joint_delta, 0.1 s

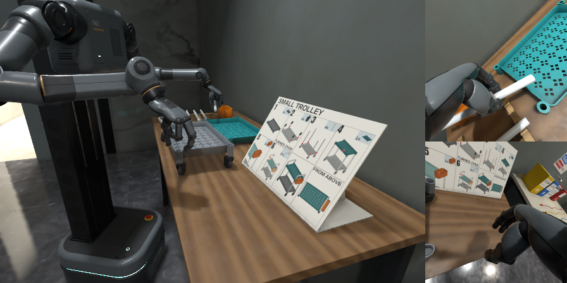R joints -2 58 -25 126 18 -72 63, 495 -300 173, -1 0 -100, 97 -26 -1, 50, tips 16 13 123, 27 80 125, 6 80 125, -13 40 66. L joints -13 48 10 96 49 -57 8, 464 551 108, -6 -9 -99, -97 -22 7, 8, tips 16 -33 123, 25 -58 124, 6 -58 124, -13 -42 57. Torso joints 695. Base. Camera 707 -908 413, -17 92 -35, 98 18 0

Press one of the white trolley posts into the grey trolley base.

R500500500500500501500499t500500500i500500500m500500500r500501499 L486476470567433545496492t506466484i499517493m500515492r500501500 B500500500
